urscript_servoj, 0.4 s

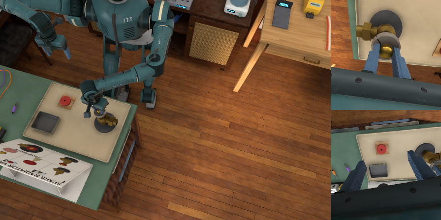R joints 137 48 -102 107 -53 103 -120, 362 -203 1139, 0 0 -100, 0 100 0, 80. L joints 100 5 -92 62 99 -93 -137, 535 -6 978, 1 -1 -100, -24 -97 0, 24. Torso joints 335. Base. Camera 984 355 2121, -40 -4 -91, -16 99 3
servoj([2.3849, 0.8376, -1.7790, 1.8746, -0.9330, 1.8010, -2.0874]) # right
rq_move(69) # right
servoj([1.7458, 0.0896, -1.6059, 1.0902, 1.7322, -1.6252, -2.3834]) # left
rq_move(199) # left
set_torso([0.335])
set_base([0.000, 0.000, 0.0000])

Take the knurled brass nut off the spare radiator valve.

servoj([1.7773, 0.0874, -1.6606, 1.0902, 1.7838, -1.5941, -1.4803]) # left
rq_move(222) # left
set_base([0.000, 0.000, -0.0001])
